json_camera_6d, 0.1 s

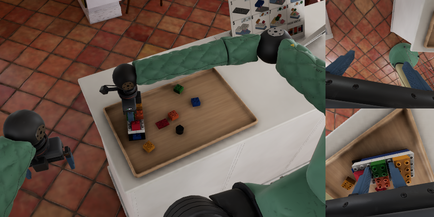R -123 21 1186, -1 60 80, -13 -79 60, 40. L -317 172 873, -1 60 80, 97 -20 16, 110. Base. Camera 1033, 1 -60 -80
{"right": {"position": [-0.123, 0.021, 1.186], "rotation": [-0.991, 0.102, -0.086, -0.133, -0.791, 0.598], "gripper": 0.040}, "left": {"position": [-0.317, 0.172, 0.873], "rotation": [-0.256, -0.772, 0.582, 0.967, -0.200, 0.160], "gripper": 0.110}, "base": [0.000, 0.000, 0.000]}

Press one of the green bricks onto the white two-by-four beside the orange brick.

{"right": {"position": [-0.123, 0.021, 1.185], "rotation": [-0.991, 0.103, -0.088, -0.135, -0.790, 0.598], "gripper": 0.040}, "left": {"position": [-0.317, 0.172, 0.872], "rotation": [-0.256, -0.772, 0.582, 0.967, -0.200, 0.160], "gripper": 0.110}, "base": [0.000, 0.000, 0.000]}
